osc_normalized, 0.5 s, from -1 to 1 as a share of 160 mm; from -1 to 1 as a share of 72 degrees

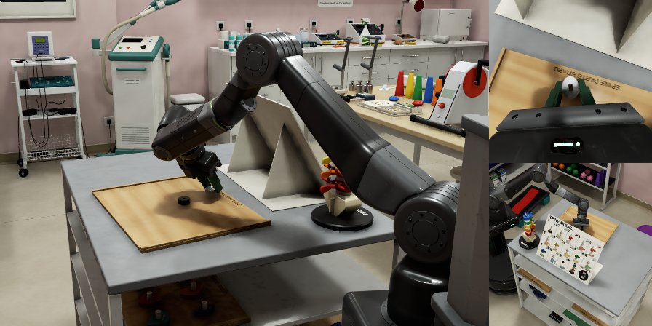R 642 361 36, 38 -38 -84, -71 -70 0, 32. Base. Camera -787 415 528, 95 -9 -29, -10 -100 0

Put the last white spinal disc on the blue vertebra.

[-0.225, -0.232, 0.556, -0.002, -0.007, 0.142, 0.61, 0.000, 0.000, 0.000]
